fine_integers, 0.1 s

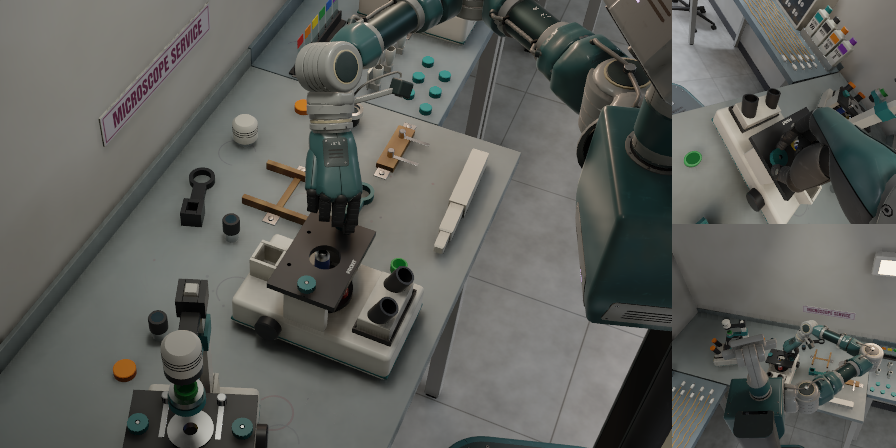R 416 -102 152, -1 1 -100, -21 98 1, 8, tips 13 30 125, 20 62 125, 7 45 69, -10 42 62, -21 40 56. Base. Camera 385 862 1186, 3 -68 -73, -99 -9 5
41629,-10225,15198,3302,-31140,-198,799,1286,3030,12466,1958,6194,12505,678,4464,6933,-995,4169,6176,-2132,4038,5561,0,0,0

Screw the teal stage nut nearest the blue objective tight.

41627,-10272,15193,3285,-31138,-192,0,2133,4957,11770,1899,4386,11809,676,4459,6938,-1001,4166,6188,-2132,4043,5518,7,-12,-3
